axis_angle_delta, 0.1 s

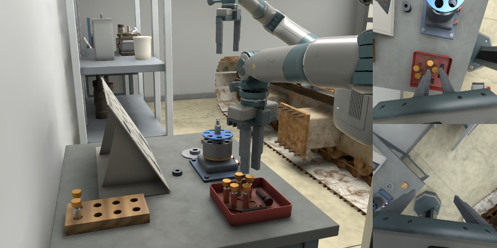R 441 -458 333, 0 0 -100, -64 -77 0, 128. L 494 219 98, 0 0 -100, -86 -51 0, 27. Base. Camera 703 1032 470, -5 -95 -30, -100 6 -1

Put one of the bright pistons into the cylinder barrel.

right position: 0.0 0.0 0.0
left position: 0.0 0.0 -1.9; rotation: -0.12 -0.03 -0.99 0.2
base: 0.0 0.0 0.0
